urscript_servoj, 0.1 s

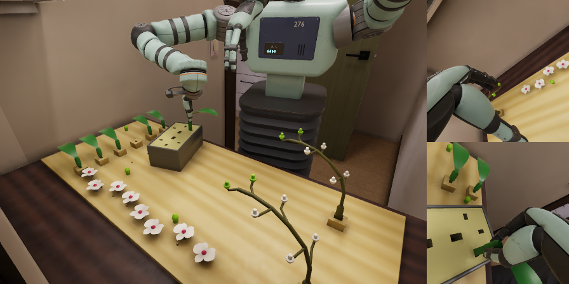R joints 66 65 -78 120 146 -134 -97, 304 -270 141, 0 3 -100, -79 -62 -2, 1, tips 14 30 104, 14 50 105, 6 38 53. L joints 112 34 -78 99 108 -103 122, 466 -41 377, 0 0 -100, -100 0 0, 81, tips 13 10 103, 18 -89 104, 3 -89 105. Torso joints 320. Base. Camera 966 129 474, -79 -37 -49, -41 91 -3
servoj([1.1586, 1.1276, -1.3552, 2.0985, 2.5518, -2.3424, -1.7000]) # right
rq_move(250) # right
set_thumb([0.014, 0.030, 0.104]) # right
set_index([0.014, 0.050, 0.105]) # right
set_middle([0.006, 0.038, 0.053]) # right
servoj([1.9624, 0.6005, -1.3629, 1.7197, 1.8827, -1.8053, 2.1268]) # left
rq_move(0) # left
set_thumb([0.013, 0.010, 0.103]) # left
set_index([0.018, -0.089, 0.104]) # left
set_middle([0.003, -0.089, 0.105]) # left
set_torso([0.320])
set_base([0.000, 0.000, 0.0000])

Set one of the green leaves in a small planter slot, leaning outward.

servoj([1.1436, 1.1225, -1.3532, 2.1017, 2.5331, -2.3363, -1.6991]) # right
rq_move(255) # right
set_thumb([0.015, 0.040, 0.101]) # right
set_index([0.015, 0.040, 0.102]) # right
set_base([0.000, 0.000, 0.0001])
